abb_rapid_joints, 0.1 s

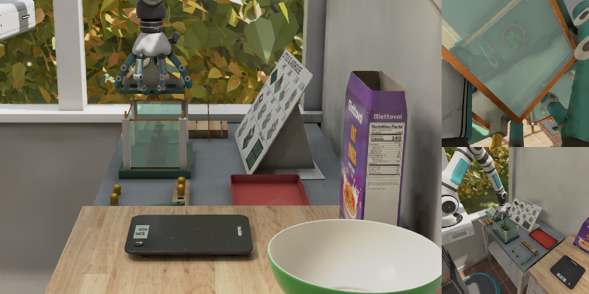R joints -21 35 118 4 26 102, 484 170 199, 0 3 -100, 10 -99 -3, 47, tips 0 -37 146, 94 -30 142, 15 24 145, -15 24 145, -96 -31 142. Torso joints 912. Base. Camera 809 -1714 594, -7 96 -28, 100 8 1
MoveAbsJ [-20.8,35.3,117.9,4.0,26.3,101.6], vmax, fine, tool0;
g_MoveTo 46.8;
Set_thumb [0.0,-36.8,146.3];
Set_index [94.2,-30.3,142.2];
Set_middle [15.0,24.5,145.2];
Set_ring [-15.1,24.4,145.2];
Set_little [-95.7,-31.2,141.7];
Set_torso [912.4];
Set_base [0.0,0.0,0.0];

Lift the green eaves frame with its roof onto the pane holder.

MoveAbsJ [-26.7,36.0,116.1,5.5,27.1,106.1], vmax, fine, tool0;
g_MoveTo 31.7;
Set_thumb [0.0,-3.6,128.2];
Set_index [88.8,-28.6,145.1];
Set_middle [15.8,-1.4,135.1];
Set_ring [-16.1,-0.5,135.3];
Set_little [-90.4,-29.6,144.8];
